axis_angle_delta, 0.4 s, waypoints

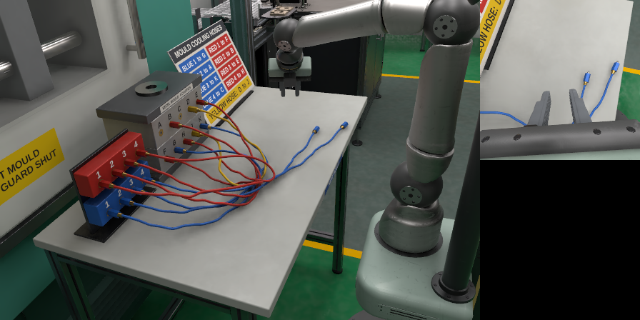R 406 -182 164, 15 -48 -87, -95 -30 -1, 29. Base. Camera 47 943 664, 37 -77 -52, -92 -39 -8

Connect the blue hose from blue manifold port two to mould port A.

position: -5.6 -6.7 -11.5; rotation: 0.00 0.01 -1.00 23.4
